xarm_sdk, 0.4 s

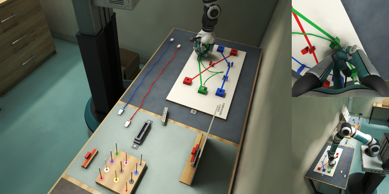R 519 4 810, -2 -9 -100, 11 99 -10, 20, tips 0 29 98, 8 0 143, 6 -11 116, -5 -12 115, -8 0 143. Base. Camera 511 -1080 1582, -19 65 -73, 96 28 -1
arm.set_servo_cartesian([519.4, 3.7, 810.4, -174.5, -0.3, 173.6])
arm.set_gripper_position(108)
arm.move_thumb(0.0, 28.7, 98.2)
arm.move_index(8.4, 0.1, 143.4)
arm.move_middle(5.7, -11.1, 115.5)
arm.move_ring(-5.1, -11.8, 114.8)
arm.move_little(-8.0, 0.0, 143.2)
base.move(0.0, 0.0, 0.0)

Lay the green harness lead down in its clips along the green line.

arm.set_servo_cartesian([523.8, 29.8, 815.8, -174.4, -0.4, 181.7])
arm.set_gripper_position(135)
arm.move_thumb(0.0, 28.3, 100.4)
arm.move_index(-5.0, 1.2, 135.2)
arm.move_middle(-9.4, -13.5, 99.5)
arm.move_ring(10.0, -13.8, 98.3)
arm.move_little(5.2, 2.2, 135.0)
base.move(-0.2, -0.1, 0.0)
